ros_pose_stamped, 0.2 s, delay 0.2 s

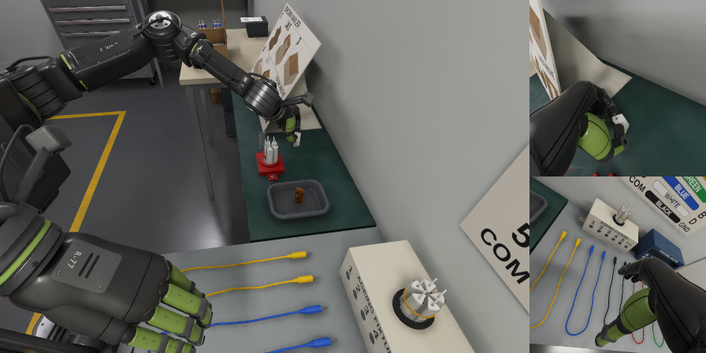R 456 -184 184, 0 0 -100, 100 0 0, 96, tips 15 -12 123, 21 106 124, 4 106 125, -13 107 122, -28 104 102. L 633 366 30, 29 0 -96, -21 -97 -6, 4, tips 17 -32 106, 18 -59 107, 7 -43 71, -10 -41 64, -21 -39 58. Base. Camera 594 -291 512, -6 71 -70, 100 8 0
right_pose: {position: {x: 0.4563, y: -0.1840, z: 0.1837}, orientation: {x: -0.707, y: -0.707, z: 0.001, w: 0.001}}
right_gripper: {position: 0.0960}
right_thumb: {thumb_x: 0.0149, thumb_y: -0.0120, thumb_z: 0.1231}
right_index: {index_x: 0.0211, index_y: 0.1056, index_z: 0.1242}
right_middle: {middle_x: 0.0039, middle_y: 0.1063, middle_z: 0.1253}
right_ring: {ring_x: -0.0125, ring_y: 0.1067, ring_z: 0.1216}
right_little: {little_x: -0.0281, little_y: 0.1043, little_z: 0.1022}
left_pose: {position: {x: 0.6327, y: 0.3657, z: 0.0303}, orientation: {x: -0.983, y: 0.111, z: -0.147, w: 0.015}}
left_gripper: {position: 0.0038}
left_thumb: {thumb_x: 0.0173, thumb_y: -0.0323, thumb_z: 0.1058}
left_index: {index_x: 0.0183, index_y: -0.0587, index_z: 0.1073}
left_middle: {middle_x: 0.0068, middle_y: -0.0434, middle_z: 0.0714}
left_ring: {ring_x: -0.0095, ring_y: -0.0405, ring_z: 0.0635}
left_little: {little_x: -0.0215, little_y: -0.0392, little_z: 0.0578}
base: {forward: 0.0000, left: 0.0000, turn_left: 0.000}

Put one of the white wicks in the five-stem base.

left_pose: {position: {x: 0.6326, y: 0.3658, z: 0.0327}, orientation: {x: -0.983, y: 0.111, z: -0.147, w: 0.015}}
left_gripper: {position: 0.0002}
left_thumb: {thumb_x: 0.0178, thumb_y: -0.0337, thumb_z: 0.1053}
left_index: {index_x: 0.0193, index_y: -0.0555, index_z: 0.1067}
left_middle: {middle_x: 0.0068, middle_y: -0.0434, middle_z: 0.0696}
left_ring: {ring_x: -0.0105, ring_y: -0.0415, ring_z: 0.0607}
left_little: {little_x: -0.0213, little_y: -0.0402, little_z: 0.0555}
